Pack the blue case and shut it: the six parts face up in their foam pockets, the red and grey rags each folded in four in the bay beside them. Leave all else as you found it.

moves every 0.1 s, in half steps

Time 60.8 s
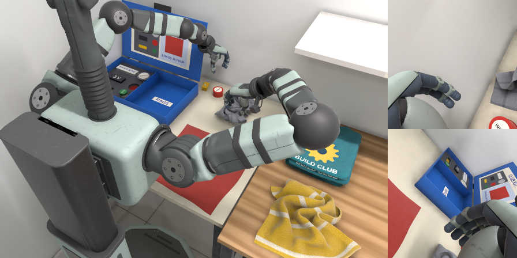C544 R531666449490599510427486566036t512515604i518564605m503564605r490564602e554601362 L521673517501600501423501436043t513488605i520433606m506433605r492466555e442599471

hold
hold
hold
hold
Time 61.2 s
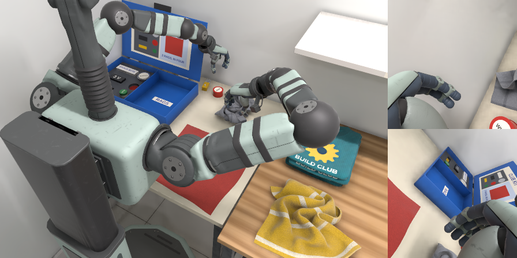C544 R531666450490599509427486567036t512515604i518564605m503564605r490564602e554601363 L522674518501600500423501436043t513488605i520433606m506433605r492466555e442599472

hold
hold
L498526501t500501500i499498500m499499500
L500552503t500505500i499495500m499495500
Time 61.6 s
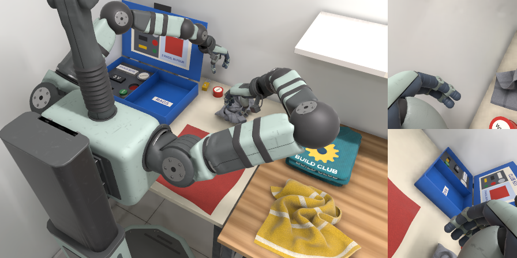C544 R531666450490599509427486567036t512515604i518564605m503564605r490564602e554601363 L522675518501600500423501436043t513489605i520433606m506433605r492466555e443600472

L501562502t500508500i500492500m500492500
L501552502t500508500i500492500m500492500
L500532500
L497510500500500500500
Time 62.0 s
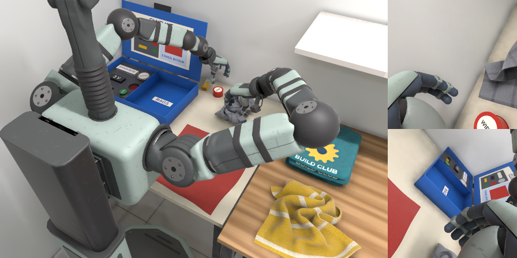C544 R531666450490599509427486567036t512515604i518564605m503564605r490564602e554601363 L523686519501600500423500436060t513497605i520424606m505424605r492466555e445606474

hold
hold
L496520501t500499500i500501500m500502500
L493542501i500499500m500501500
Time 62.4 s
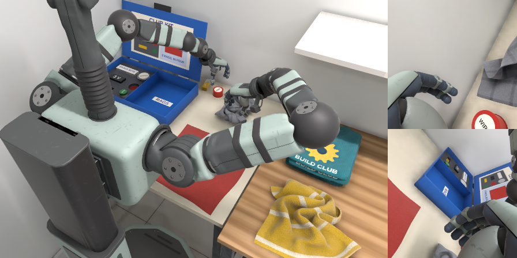C544 R531666450490599510427486567036t512515604i518564605m503564605r490564602e554601363 L522689519500600500423500436061t513497605i520424606m505425605r492466555e446607475

L493556501t500495500i500502500m500503500r500500499
L494554499t500499500m500501500r500500501
L494546499t500498500i500501500m500502500r500500499
L496534498500498500500t500501500i500501500m500499500r500500501
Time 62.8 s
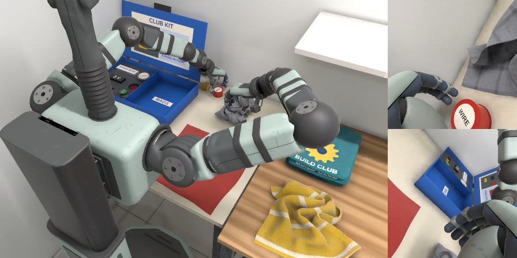C544 R531666450490599509427486567036t512515604i518564605m503564605r490564602e554601363 L521700519500600500423500436057t513495605i520425606m505426605r492466555e447613477

L497520500
Lm500499500
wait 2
Lt500498500i500502500m500503500
Lt500494500i500506500m500507500
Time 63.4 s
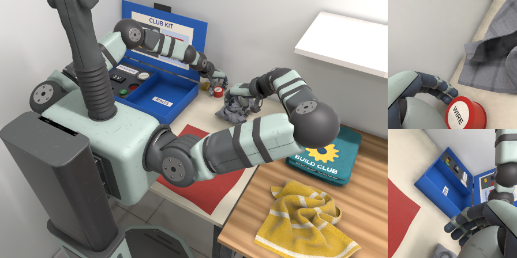C544 R531666450490599509427486567036t512515604i518564605m503564605r490564602e554601363 L522701519500600500423500436057t513495605i520426606m505426605r492466556e448615477

Lt500491500i500509500m500510500
Lt500490500i500510500m500511500
Lt500490500i500511500m500511500
Lt500491500i500505500m500505500
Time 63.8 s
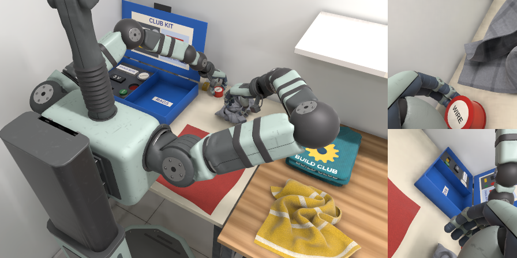C544 R531666450490599509427486567036t512515604i518564605m503564605r490564602e554601363 L522701519500600500423500436037t513486605i520437606m505438606r492466556e448615477

Lt500499499i500501499m500501499r500500499
Lt500494498i500502499m500502498r500500498
Lt500490498i499505499m500505498r500500497
Lt501489498i499506499
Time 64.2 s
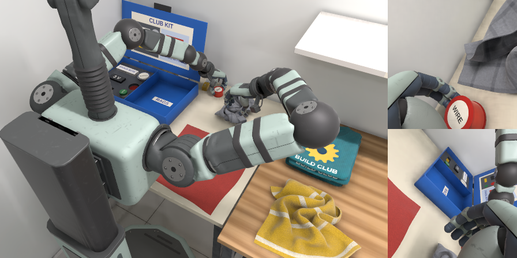C544 R531666450490599509427486567036t512515604i518564605m503564605r490564602e554601363 L522701519500600500423500436036t513486604i520437605m505438605r492466554e448615477

Lt501488498i499507499m500506498r500500498
Lm500506499r500500498
Lr500500498
Lr500500498
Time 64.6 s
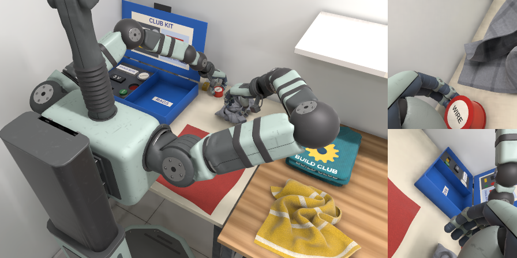C544 R531666450490599509427486567036t512515604i518564605m503564605r490564602e554601363 L522701519500600500423500436035t513485604i520437605m505438605r492466552e448615477

hold
L496484498500498500500r500500498
L496458498502494499500
L495430494503490498500
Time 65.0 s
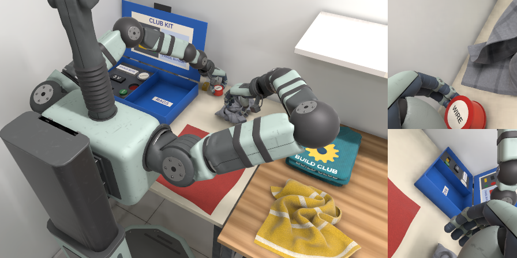C544 R531666450490599509427486567036t512515604i518564605m503564605r490564602e554601363 L521698519500600500425500434035t513485604i520437605m505438605r492466549e447612476

L491410489503484498500r500499498
L475412471503480498500
L454434447503478498500
L436460431503480498500
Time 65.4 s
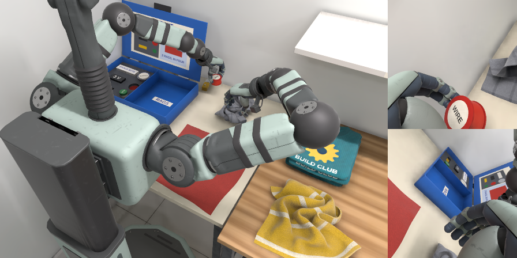C544 R531666450489599509427486567036t512515604i518564605m503564605r490564602e554601362 L517682513502600503434504425035t513485604i520437605m505438605r492465548e443597470

L426480426503480498500r500499499
L417492436503480498500
L405496453504480499500
L397498479504480499500
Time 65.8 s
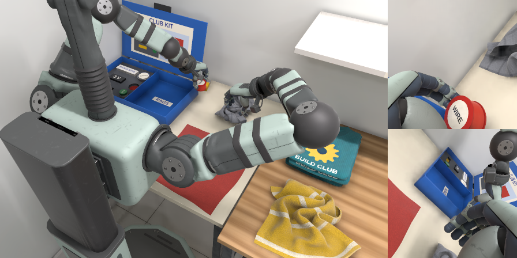C544 R531666450489599509427486567036t512515604i518564605m503564605r490564602e554601363 L500679500503600507446508416035t513485604i520437605m505438605r492464547e435585463

L395500506503480498500
L396502526502480499500e446484519
L396504536502482499500
L397504540503482498500
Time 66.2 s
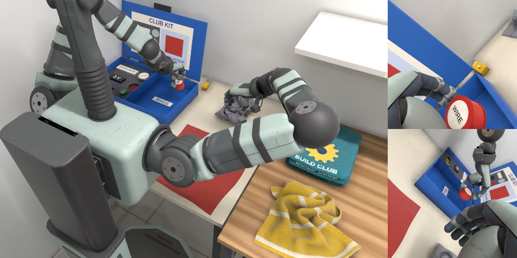C544 R531666450490599509427486567036t512515604i518564605m503564605r490564602e554601363 L479679504504599510458510410035t513485604i520437605m505438605r492464547e424581465

L398502539504482499500
L398500539504482499500
L398502539504482499500
L398504542503482498500
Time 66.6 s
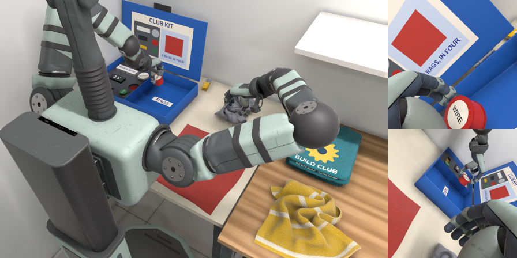C544 R531666450489599509427486567036t512515604i518564605m503564605r490564602e554601363 L458680513504599513470514406035t513485604i520437605m505438605r492464547e411580469

L398502542503482498500
L409512536504484499500
L427528527503486500500
L455542517503492500500
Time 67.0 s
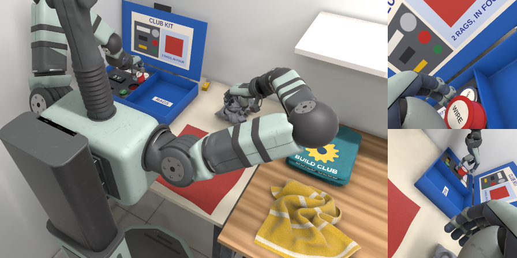C544 R531666450490599509427486567036t512515604i518564605m503564605r490564602e554601363 L440683520503599516481516403035t513485604i520437605m505438605r492464547e400582473

L479546509
L494536502500498500500
L497518500
hold
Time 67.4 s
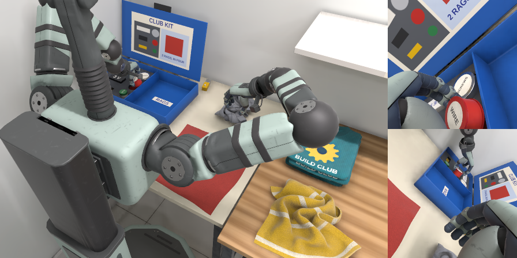C544 R531666450490599509427486567036t512515604i518564605m503564605r490564602e554601363 L437690522503599516483516403035t512485604i520437605m505438606r492464547e401586478

Lt503489499m500507498
hold
L500500497501500504500
L499502498504500512500
